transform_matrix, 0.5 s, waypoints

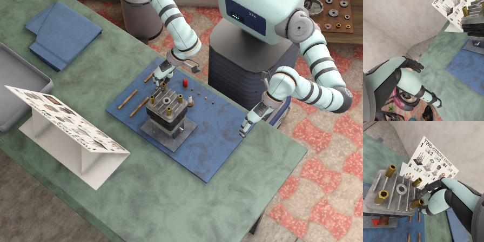R 576 -41 246, 1 0 -100, 87 -50 1, 1, tips 3 29 103, 23 46 105, 5 38 59. L 539 307 286, 0 0 -100, -98 18 0, 81, tips 13 7 104, 17 -86 105, 3 -86 105. Base. Camera 1276 623 1719, -37 -31 -87, -62 79 -2
right matrix: 0.498 0.867 0.011 0.576 0.867 -0.498 -0.003 -0.041 0.003 0.011 -1.000 0.246; gripper: 0.001; thumb: 0.003 0.029 0.103; index: 0.023 0.046 0.105; middle: 0.005 0.038 0.059
left matrix: -0.181 -0.983 -0.001 0.539 -0.983 0.181 -0.002 0.307 0.002 0.000 -1.000 0.286; gripper: 0.081; thumb: 0.013 0.007 0.104; index: 0.017 -0.086 0.105; middle: 0.003 -0.086 0.105
base: 0.000 0.000 0.000

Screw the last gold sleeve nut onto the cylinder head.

right matrix: 0.497 0.867 0.011 0.577 0.868 -0.497 -0.003 -0.042 0.003 0.011 -1.000 0.246; gripper: 0.000; thumb: 0.013 0.037 0.102; index: 0.018 0.037 0.102
left gripper: 0.080; thumb: 0.013 0.008 0.104
